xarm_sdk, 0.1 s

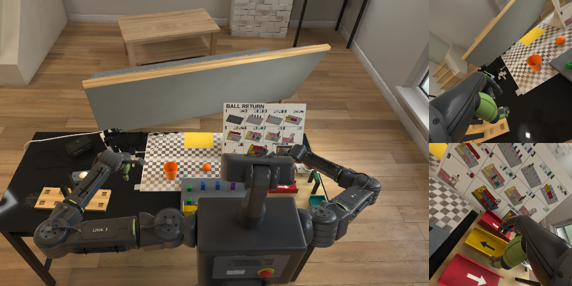R 555 -270 91, -2 -1 -100, 100 0 -2, 61, tips 15 9 125, 24 85 126, 6 85 126, -10 40 66, -21 39 60. L 403 423 226, 1 0 -100, -100 0 -1, 19, tips 15 -23 124, 15 -70 125, 7 -43 74, -10 -40 66, -22 -39 59. Base. Camera -424 151 1247, 70 -6 -71, -4 -100 5
right.set_servo_cartesian([554.5, -269.8, 91.2, -178.9, 0.8, 89.9])
right.set_gripper_position(544)
right.move_thumb(14.8, 8.6, 124.6)
right.move_index(23.7, 84.8, 125.6)
right.move_middle(5.8, 85.4, 125.6)
right.move_ring(-9.7, 40.3, 65.8)
right.move_little(-21.1, 38.7, 59.5)
left.set_servo_cartesian([402.8, 422.6, 226.3, -179.7, -0.2, -89.9])
left.set_gripper_position(167)
left.move_thumb(14.6, -23.0, 124.3)
left.move_index(15.2, -70.4, 125.1)
left.move_middle(6.7, -43.4, 74.2)
left.move_ring(-10.1, -40.1, 66.0)
left.move_little(-21.8, -39.1, 59.4)
base.move(0.0, 0.0, 0.0)

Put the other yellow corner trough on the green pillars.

right.set_servo_cartesian([555.7, -272.4, 78.5, -179.0, 1.0, 89.9])
right.move_thumb(15.0, 8.0, 124.6)
right.move_index(23.7, 84.7, 125.6)
right.move_middle(5.7, 85.6, 125.6)
right.move_ring(-9.7, 40.4, 65.4)
right.move_little(-20.8, 38.7, 59.5)
left.move_thumb(14.7, -23.0, 123.7)
left.move_index(15.3, -70.6, 125.8)
left.move_middle(6.6, -43.4, 74.3)
left.move_ring(-10.2, -40.1, 65.9)
left.move_little(-21.5, -39.0, 59.5)
